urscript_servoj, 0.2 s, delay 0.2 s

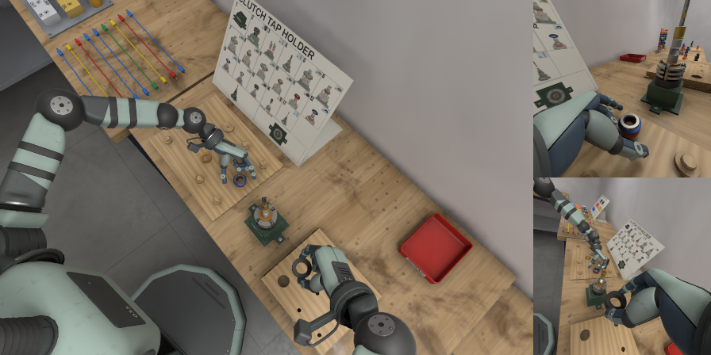R joints 170 66 38 107 54 -50 -55, 403 -253 269, -25 37 -90, 83 56 0, 17, tips 13 19 105, 12 59 105, 5 38 53, -8 37 47. L joints 104 31 44 83 -9 -37 -33, 519 34 32, -49 -54 -68, -73 68 -2, 48, tips 13 3 104, 13 -80 105, 5 -36 62, -9 -34 55. Torso joints 640. Base. Camera 325 -253 847, 28 26 -93, 63 -77 -3
servoj([2.9645, 1.1480, 0.6671, 1.8762, 0.9507, -0.8712, -0.9642]) # right
rq_move(201) # right
set_thumb([0.013, 0.019, 0.105]) # right
set_index([0.012, 0.059, 0.105]) # right
set_middle([0.005, 0.038, 0.053]) # right
set_ring([-0.008, 0.037, 0.047]) # right
servoj([1.8177, 0.5361, 0.7621, 1.4418, -0.1627, -0.6522, -0.5824]) # left
rq_move(102) # left
set_thumb([0.013, 0.003, 0.104]) # left
set_index([0.013, -0.080, 0.105]) # left
set_middle([0.005, -0.036, 0.062]) # left
set_ring([-0.009, -0.034, 0.055]) # left
set_torso([0.640])
set_base([0.000, 0.000, 0.0000])

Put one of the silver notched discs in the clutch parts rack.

servoj([2.9647, 1.1478, 0.6668, 1.8751, 0.9512, -0.8720, -0.9650]) # right
rq_move(250) # right
set_thumb([0.014, 0.040, 0.099]) # right
set_index([0.015, 0.040, 0.099]) # right
servoj([1.9139, 0.4820, 0.8470, 1.4633, -0.0669, -0.6380, -0.4927]) # left
set_thumb([0.013, 0.002, 0.104]) # left
set_index([0.013, -0.081, 0.105]) # left
set_base([0.000, 0.000, 0.0001])
